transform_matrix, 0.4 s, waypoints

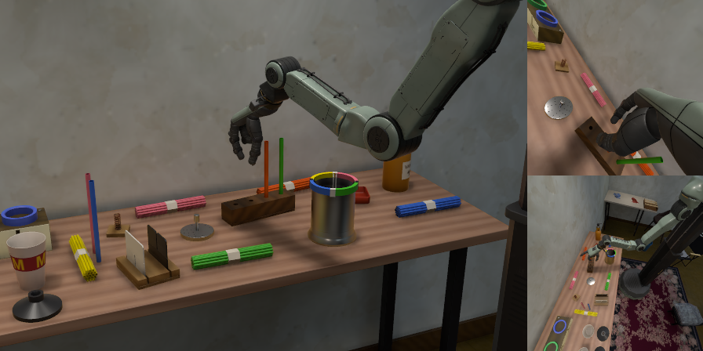R 730 60 202, -4 -9 -100, 99 13 -5, 9, tips 38 37 149, 27 88 150, 7 40 86, -22 173 117. Camera -665 1116 814, 73 -58 -36, -62 -79 0
matrix: -0.135 0.990 -0.040 0.730 0.987 0.132 -0.088 0.060 -0.082 -0.052 -0.995 0.202; gripper: 0.009; thumb: 0.038 0.037 0.149; index: 0.027 0.088 0.150; middle: 0.007 0.040 0.086; ring: -0.022 0.173 0.117

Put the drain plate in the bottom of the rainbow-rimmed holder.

matrix: -0.154 0.987 -0.042 0.756 0.984 0.149 -0.100 0.155 -0.092 -0.057 -0.994 0.138; gripper: 0.011; thumb: 0.038 0.036 0.150; middle: 0.007 0.046 0.079
